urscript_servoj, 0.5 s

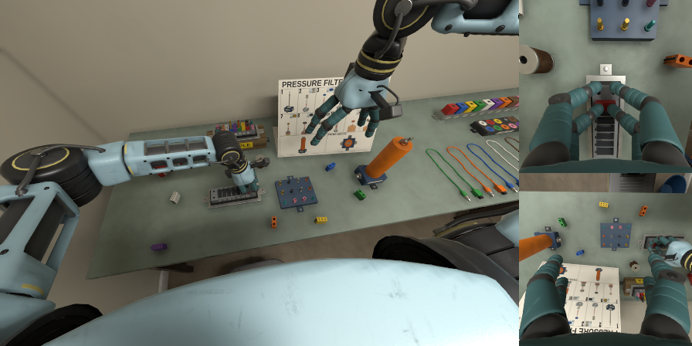R joints -15 127 31 123 -54 81 135, 371 -251 329, 0 0 -100, 0 100 0, 112, tips 19 -66 131, 19 66 131, -19 66 131, -19 -66 131. L joints 78 19 -101 96 -101 63 -102, 409 -40 67, 0 -24 -97, -100 2 0, 9, tips 19 13 131, 19 -13 131, -19 -10 130, -19 11 130. Torso joints 792. Base. Head -11 58. Camera 118 -14 618, 52 -10 -85, -19 -98 0
servoj([-0.2683, 2.2124, 0.5462, 2.1410, -0.9420, 1.4071, 2.3515]) # right
rq_move(0) # right
set_thumb([0.019, -0.066, 0.131]) # right
set_index([0.019, 0.066, 0.131]) # right
set_middle([-0.019, 0.066, 0.131]) # right
set_ring([-0.019, -0.066, 0.131]) # right
servoj([1.3599, 0.3308, -1.7668, 1.6796, -1.7563, 1.0954, -1.7816]) # left
rq_move(234) # left
set_thumb([0.019, 0.013, 0.131]) # left
set_index([0.019, -0.013, 0.131]) # left
set_middle([-0.019, -0.010, 0.130]) # left
set_ring([-0.019, 0.011, 0.130]) # left
set_torso([0.792])
set_base([0.000, 0.000, 0.0000])
set_head([-0.1898, 1.0163])

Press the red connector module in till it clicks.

servoj([-0.2597, 2.2077, 0.5453, 2.1477, -0.9416, 1.4108, 2.3550]) # right
servoj([1.3789, 0.3557, -1.7415, 1.7926, -1.7516, 1.0985, -1.7375]) # left
rq_move(148) # left
set_thumb([0.019, 0.032, 0.131]) # left
set_index([0.019, -0.032, 0.131]) # left
set_middle([-0.019, -0.044, 0.130]) # left
set_ring([-0.019, 0.043, 0.131]) # left
set_base([0.000, 0.000, 0.0001])
